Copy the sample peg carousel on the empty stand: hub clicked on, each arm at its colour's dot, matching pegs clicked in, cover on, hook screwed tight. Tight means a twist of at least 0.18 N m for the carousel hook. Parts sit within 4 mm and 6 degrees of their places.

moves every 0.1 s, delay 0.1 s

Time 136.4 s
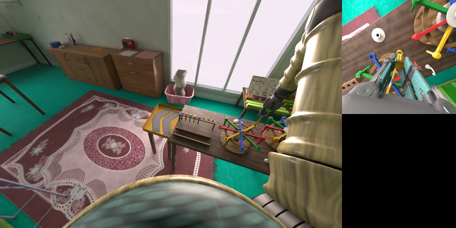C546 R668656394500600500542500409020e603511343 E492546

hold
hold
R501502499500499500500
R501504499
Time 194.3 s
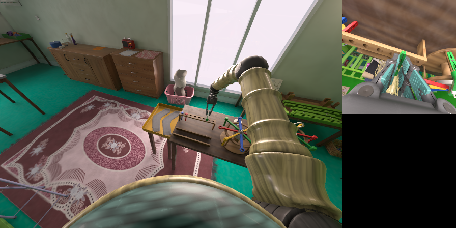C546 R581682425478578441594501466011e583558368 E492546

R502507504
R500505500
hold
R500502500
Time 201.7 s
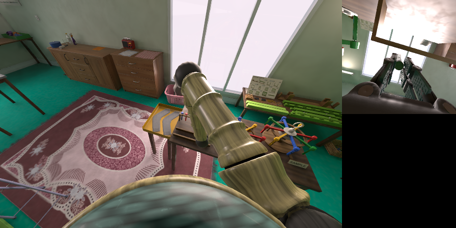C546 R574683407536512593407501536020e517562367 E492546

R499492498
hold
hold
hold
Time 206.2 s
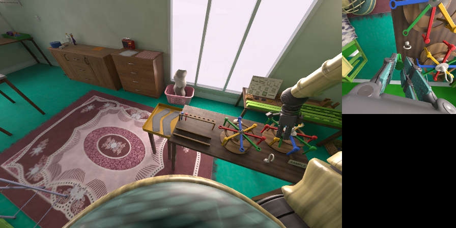C546 R651635338525594477568500573020e611476300 E492546

R494514497508512508500e507501494
R496512501508511507500e506501495
R497509504508509506500e505501496
R497507505507508505500e504500496
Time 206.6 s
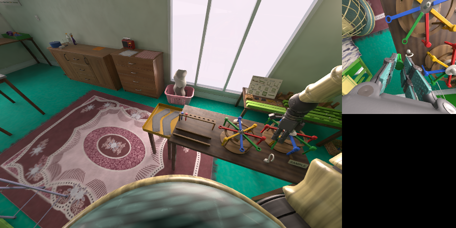C546 R649641337511598486580500560020e614477298 E492546

R498506506506508504500e503501497
R499505506505507503500e503501497
R501504506504506503500e503500497
R502503506504505502500e503500497
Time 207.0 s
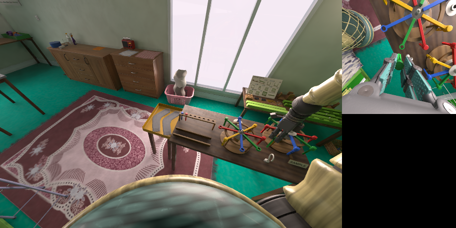C546 R648643340504600493586500551020e616478298 E492546

R501503505504505502500e502500497
R501502504503504501500e501499498
R501502503503504501500e500499498
R501501503502503501500
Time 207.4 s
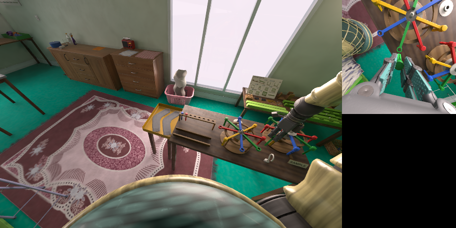C546 R649644342501600498590500545020e618479299 E492546

R501501502501502500500
R500501501501501500500
hold
hold
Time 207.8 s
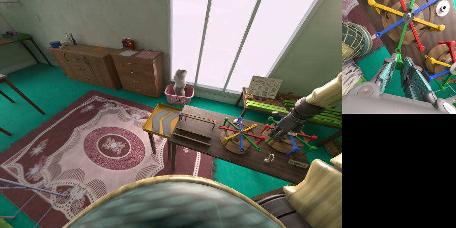C546 R650644343500600500591500542020e618479298 E492546

R499501500
R499505500
R499511500
R500519500
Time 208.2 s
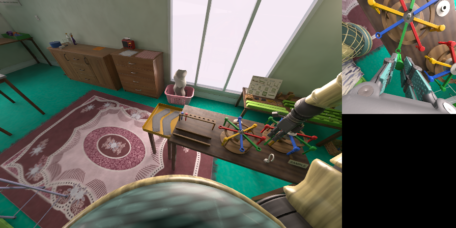C546 R650645343500600500591500542020e619480299 E492546

R500524500
R500521500
R500514500
R499508500
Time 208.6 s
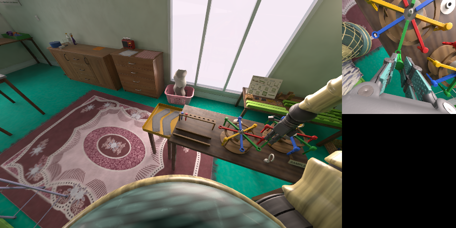C546 R650654343500600500591500542020e622485304 E492546

R498504500
R499503500
hold
hold
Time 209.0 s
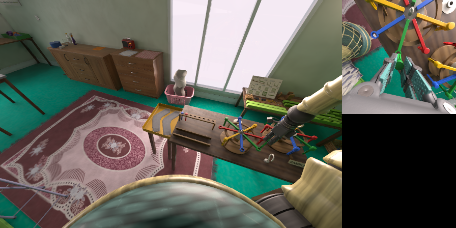C546 R650656343500600500591500542020e623487306 E492546

hold
hold
hold
R497502499500501500500
R495503499500502501500
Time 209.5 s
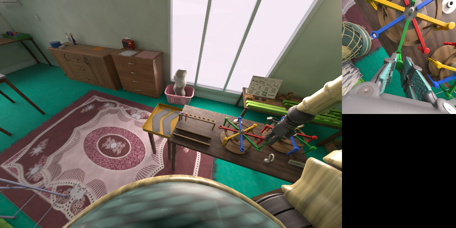C546 R650656343500600500591500542020e623487306 E492546

R496503499
R498504499
R499506500
R500508500
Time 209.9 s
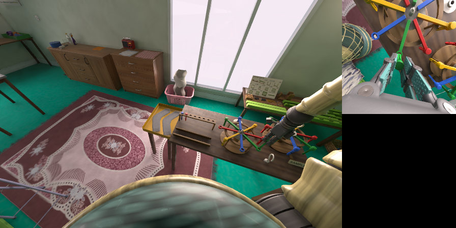C546 R649657343499600500591501540020e624488306 E492546

R500512500
R500517500
R499524500
R499529500
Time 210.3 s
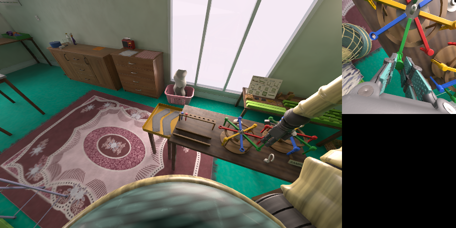C546 R649662343499600500591501540020e626492309 E492546

R499530500
R499527499
R499521500
R499515501
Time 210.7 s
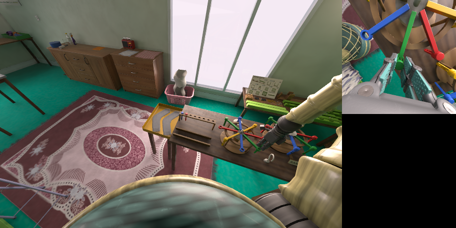C546 R648674343499600500591501540020e630501315 E492546

R499511502
R498509502
R498509502
R497511503
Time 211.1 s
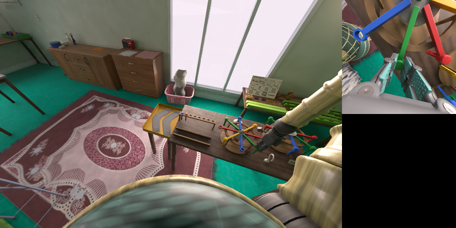C546 R649679343499600500592501540020e631506319 E492546

R497515503
R497518505
R498513506
R498511506
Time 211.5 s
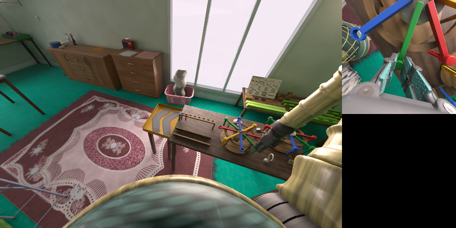C546 R648681343500600499592500540020e631508321 E492546

R498506505
R499501503
R499496502
R499492502
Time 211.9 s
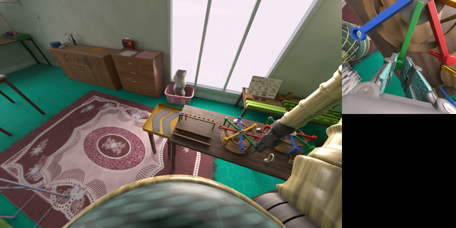C546 R648681343500600499592501540020e631507320 E492546

R499494501
hold
R499500500
hold
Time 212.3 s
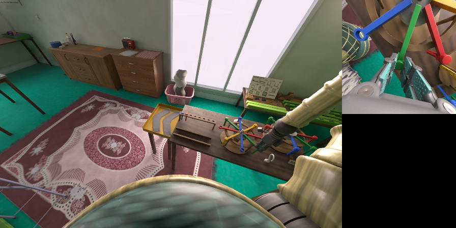C546 R649679343500600500592500540020e632505318 E492546

hold
R499503500
R499506500500500500514
R499506500
